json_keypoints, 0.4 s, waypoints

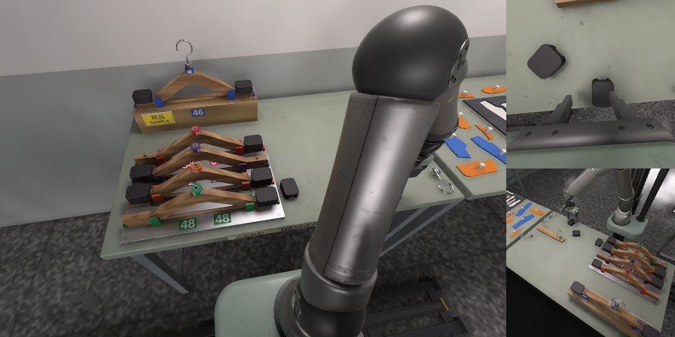R 323 -327 69, 0 1 -100, -2 -100 -1, 68. Base. Camera 7 137 626, 61 -10 -79, -16 -99 0
{"arm": {"points": [323.3, -328.2, 188.5, 323.6, -283.0, 68.9, 322.1, -371.4, 68.1]}, "base": [0.0, 0.0, 0.000]}

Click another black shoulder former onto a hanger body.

{"arm": {"points": [313.1, -352.4, 180.3, 316.0, -308.4, 60.3, 309.1, -396.5, 60.3]}, "base": [0.0, -0.2, 0.000]}
